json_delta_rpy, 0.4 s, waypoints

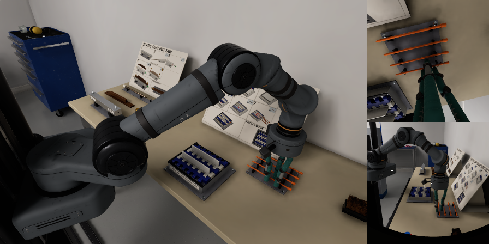R 653 -115 31, 0 -1 -100, 80 -60 1, 24. Base. Camera 188 -461 589, 31 78 -55, 93 -38 -1

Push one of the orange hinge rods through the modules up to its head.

{"arm": {"position": {"x": -0.1, "y": 0.1, "z": 0.3}, "rotation": {"roll": 0.5, "pitch": -0.2, "yaw": 0.0}, "grip": 0.00}, "base": {"forward": 0.0, "left": 0.1, "turn_left": 0.0}}
